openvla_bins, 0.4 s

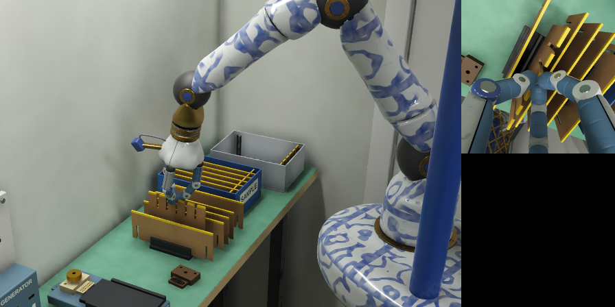R -118 91 1398, -17 85 50, 45 -38 81, 0, tips 0 -9 147, 6 5 146, -6 4 146. Base. Camera 808, 2 -90 -43

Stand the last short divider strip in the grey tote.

138 73 135 129 154 141 0 128 127 128 129 127 128 128 128 128 128 128 128
